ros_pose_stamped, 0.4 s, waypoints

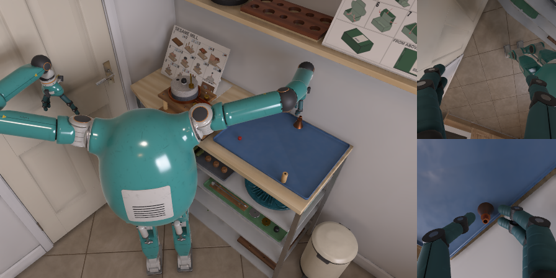R 272 -719 116, 0 1 -100, 100 -2 0, 36, tips 0 -27 145, 12 27 146, -12 26 146. L 251 378 239, 0 -1 -100, -35 -94 1, 126, tips 0 75 145, 12 -74 147, -12 -74 147. Base. Camera -903 -155 1198, 68 -7 -73, -11 -99 0
right_pose: {position: {x: 0.2720, y: -0.7191, z: 0.1161}, orientation: {x: -0.714, y: -0.700, z: -0.002, w: 0.004}}
right_gripper: {position: 0.0360}
right_thumb: {thumb_x: 0.0000, thumb_y: -0.0268, thumb_z: 0.1450}
right_index: {index_x: 0.0115, index_y: 0.0265, index_z: 0.1464}
right_middle: {middle_x: -0.0115, middle_y: 0.0262, middle_z: 0.1464}
left_pose: {position: {x: 0.2512, y: 0.3777, z: 0.2391}, orientation: {x: 0.984, y: -0.177, z: 0.001, w: 0.003}}
left_gripper: {position: 0.1261}
left_thumb: {thumb_x: 0.0000, thumb_y: 0.0752, thumb_z: 0.1454}
left_index: {index_x: 0.0115, index_y: -0.0741, index_z: 0.1465}
left_middle: {middle_x: -0.0115, middle_y: -0.0741, middle_z: 0.1465}
base: {forward: 0.0000, left: 0.0000, turn_left: 0.000}

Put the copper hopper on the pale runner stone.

right_pose: {position: {x: 0.2626, y: -0.7561, z: 0.1005}, orientation: {x: -0.775, y: -0.632, z: 0.001, w: -0.001}}
right_gripper: {position: 0.0367}
right_thumb: {thumb_x: 0.0000, thumb_y: -0.0265, thumb_z: 0.1450}
right_index: {index_x: 0.0115, index_y: 0.0265, index_z: 0.1465}
right_middle: {middle_x: -0.0115, middle_y: 0.0268, middle_z: 0.1461}
left_pose: {position: {x: 0.2513, y: 0.3778, z: 0.2391}, orientation: {x: 0.984, y: -0.177, z: 0.001, w: 0.003}}
